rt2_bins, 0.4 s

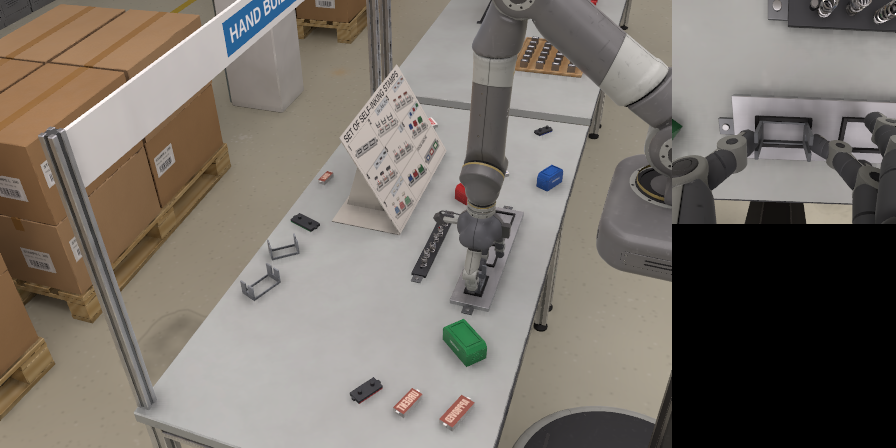R 412 4 910, 0 1 -100, 2 -100 0, 54, tips 0 -41 176, 30 95 176, 0 37 178, -30 95 177. Base. Camera 103 1246 2028, 37 -70 -60, -90 -42 -7

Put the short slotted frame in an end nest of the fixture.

0 128 128 128 128 128 128 140 128 120 128 128 139 123 128 137 128 128 140 122 128 128 128
